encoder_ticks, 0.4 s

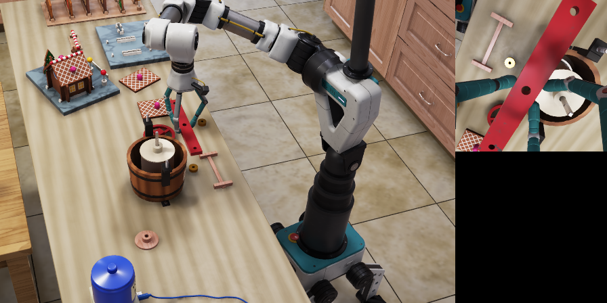R joints 122 39 -92 89 -71 104 -116, 538 -130 227, 0 1 -100, 98 -21 -1, 34, tips 0 -27 200, 16 14 198, -16 14 198. Torso joints 247. Base. Camera 1202 1118 1435, -41 -61 -68, -86 50 6
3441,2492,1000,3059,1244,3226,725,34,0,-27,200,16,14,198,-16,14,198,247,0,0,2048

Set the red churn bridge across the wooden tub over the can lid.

3445,2459,989,2950,1228,3242,628,19,0,-13,196,10,5,195,-9,6,195,247,0,0,2048
